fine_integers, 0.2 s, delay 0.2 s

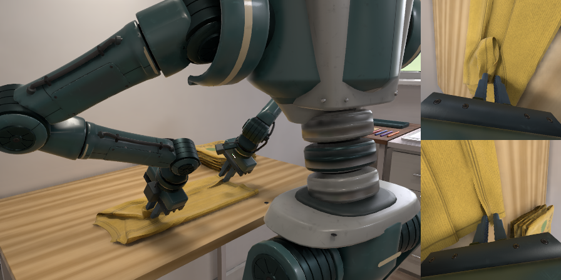R 444 -71 826, 59 11 -80, 78 14 60, 13. L 326 221 834, 62 11 -78, -77 -13 -63, 15. Base. Camera -388 488 1186, 83 -51 -23, -53 -85 -2
44442,-7058,82631,16944,20333,6901,1252,32623,22102,83444,-19597,16469,-5816,1482,0,0,0

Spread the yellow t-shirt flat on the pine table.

44017,-7147,83059,16932,20327,6906,2139,32260,21995,83716,-19599,16449,-5876,2302,3,5,-1
